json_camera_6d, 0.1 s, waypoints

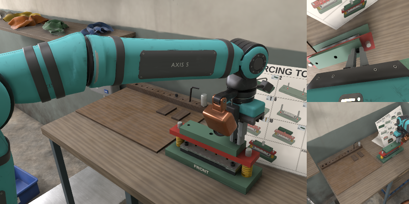R 225 98 758, 6 89 45, 64 31 -71, 12. Base. Camera 572, -6 -89 -45
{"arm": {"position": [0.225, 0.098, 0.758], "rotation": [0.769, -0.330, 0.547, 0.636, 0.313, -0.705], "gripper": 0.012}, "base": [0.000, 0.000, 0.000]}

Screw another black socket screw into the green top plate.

{"arm": {"position": [0.225, 0.098, 0.759], "rotation": [0.776, -0.325, 0.541, 0.629, 0.319, -0.709], "gripper": 0.000}, "base": [0.001, 0.000, 0.000]}
